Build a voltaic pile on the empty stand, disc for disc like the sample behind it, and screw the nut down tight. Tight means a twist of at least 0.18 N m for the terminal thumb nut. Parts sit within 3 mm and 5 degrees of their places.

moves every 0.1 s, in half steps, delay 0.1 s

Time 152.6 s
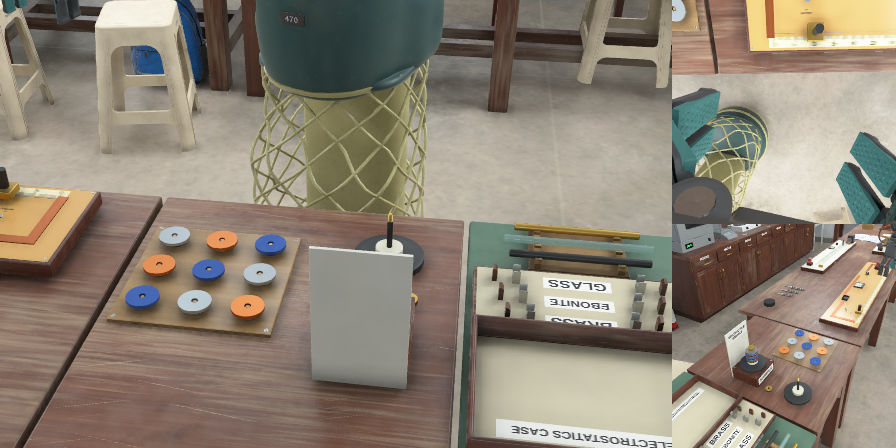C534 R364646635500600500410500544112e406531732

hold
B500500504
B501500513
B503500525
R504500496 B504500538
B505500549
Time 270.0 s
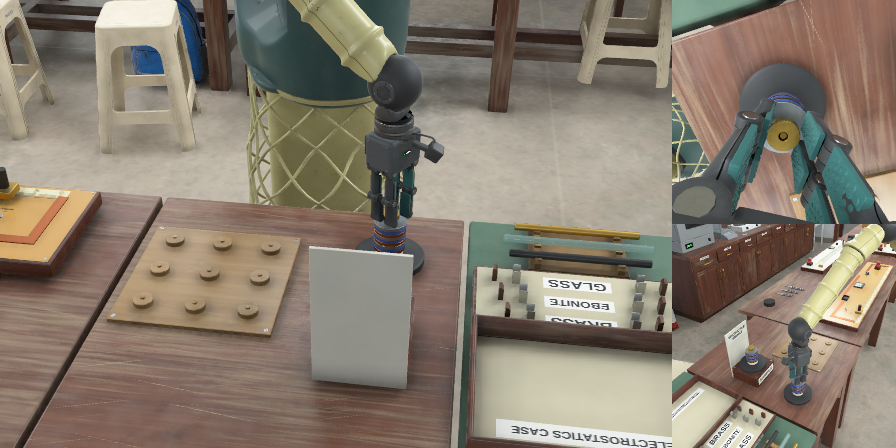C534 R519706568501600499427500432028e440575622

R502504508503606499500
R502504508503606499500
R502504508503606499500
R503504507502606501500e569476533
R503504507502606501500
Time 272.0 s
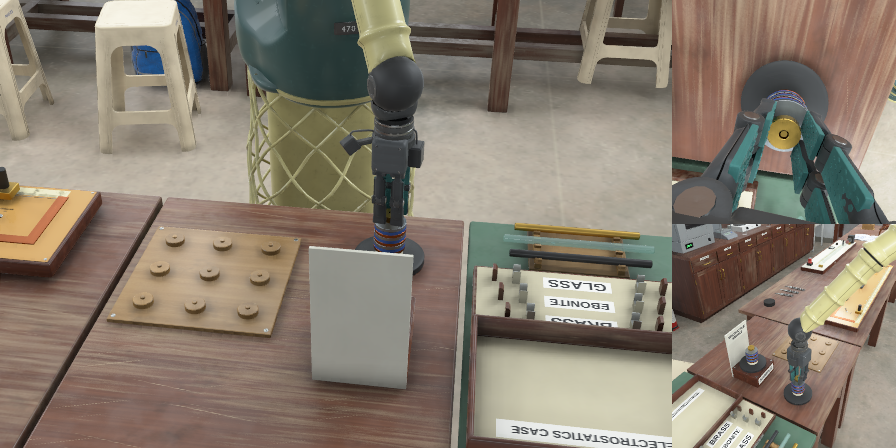C534 R519707568500600499526501596027e488561646

R504504505501540498500
R504504505500530500500
R504502505502512501500
hold
hold
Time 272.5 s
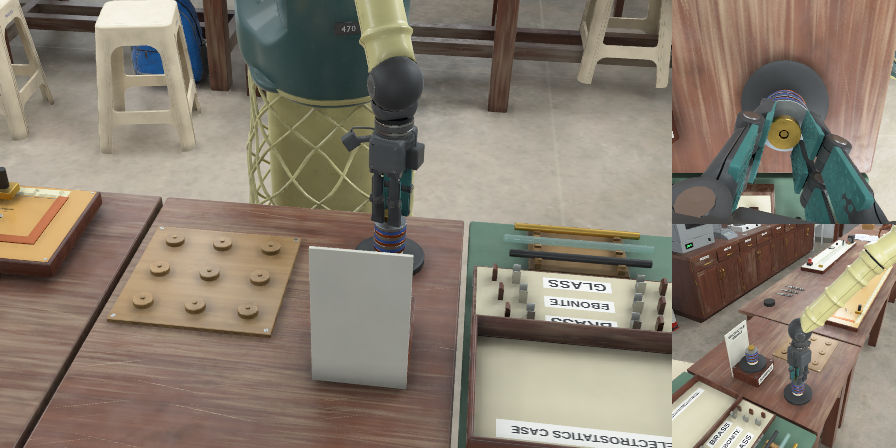C534 R519707568500600499544501590027e492562648

R502500501500500500500
hold
hold
hold
R500500500
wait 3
R500500500500500500523
hold
hold
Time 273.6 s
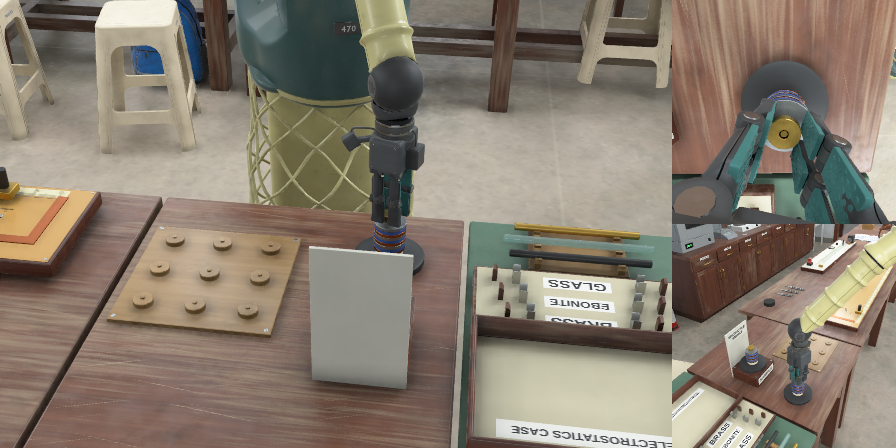C534 R519707568500600499545501590027e492562648

hold
R502498501500500500520
R501492503
R502480504501502498500
R502458504
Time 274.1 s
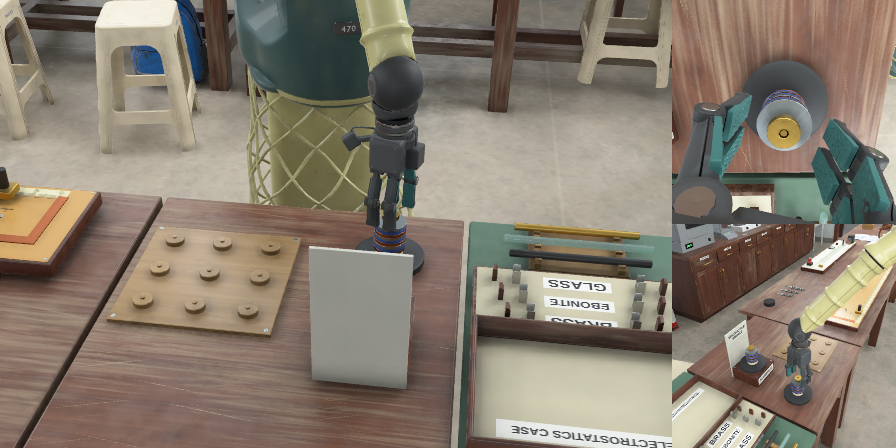C534 R519706569500600499545501589070e492561648

R501434503500500500500e480468527
R499426502e461462522
R499434502e465468517
R500450500e480478516
R501470498
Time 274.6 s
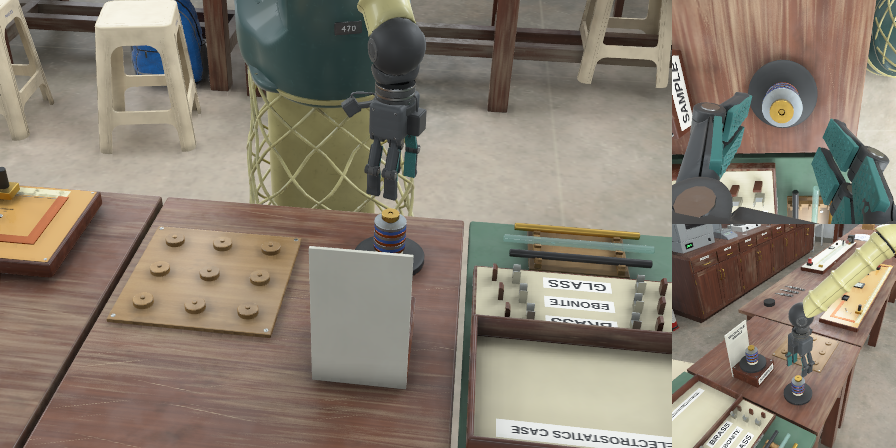C534 R519690569500600499545501589070e485553654

R503484499
R500494500
hold
hold
hold
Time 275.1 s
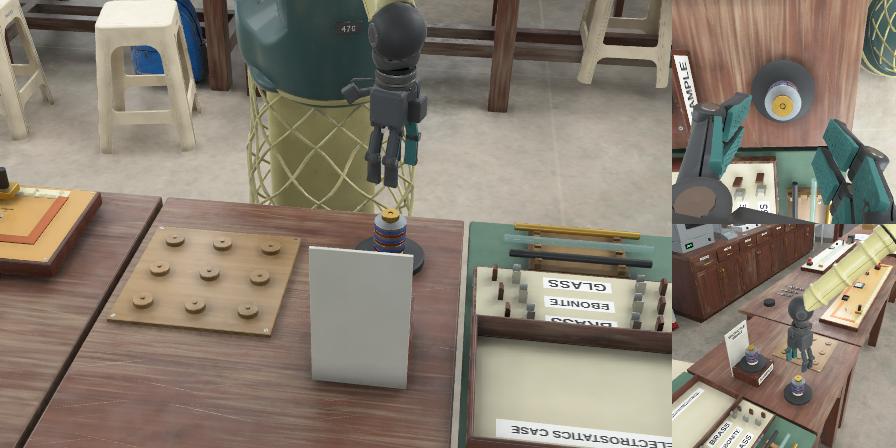C534 R519686569500600500545500589070e484551656

hold
hold
hold
hold
hold
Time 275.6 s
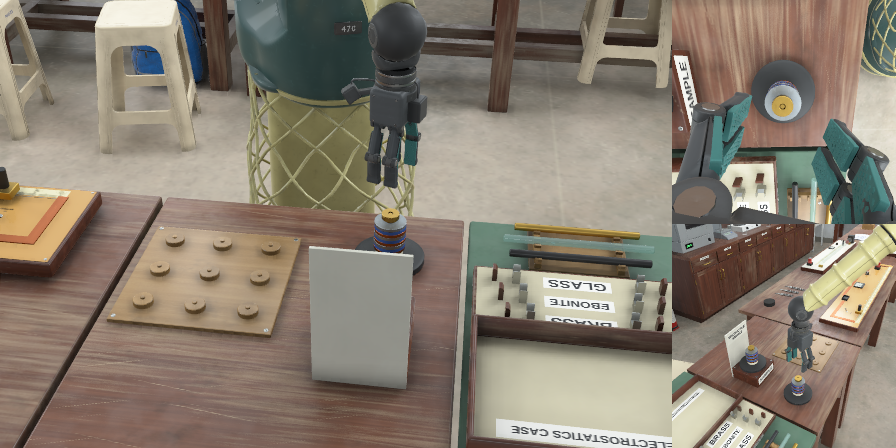C534 R519686569500600500545500589070e484551656

hold
hold
hold
hold
hold
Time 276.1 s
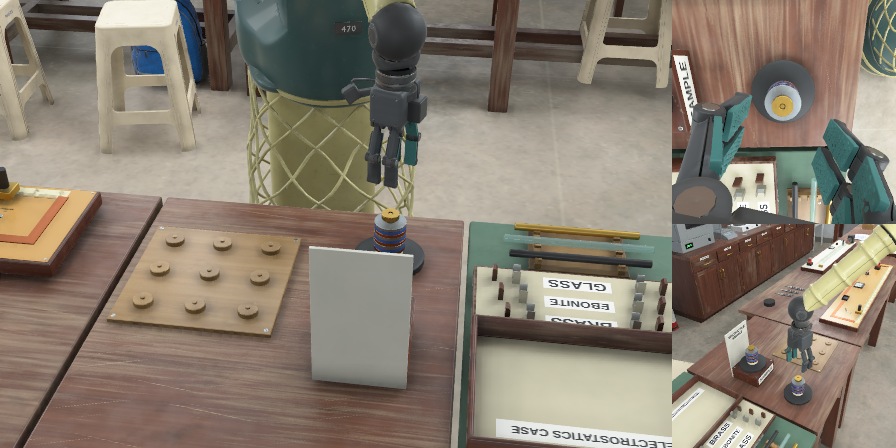C534 R519686569500600500545500589070e484551656

done
